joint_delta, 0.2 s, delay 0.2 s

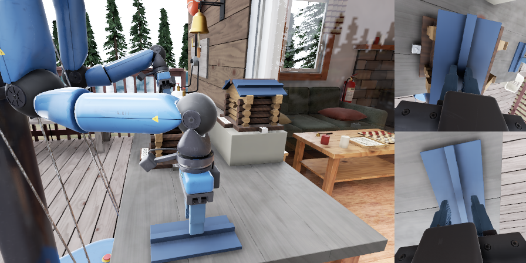R joints 23 -3 95 0 -93 -24, 392 -348 49, 0 0 -100, 1 -100 0, 37. L joints 10 -11 123 30 -104 2, 390 163 187, 18 -46 -87, 1 -88 47, 13. Torso joints 794. Base. Camera 314 -715 362, 20 93 -31, 98 -21 2

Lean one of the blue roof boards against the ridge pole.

R498500482500518502500 L492497491497514500487 B500500500
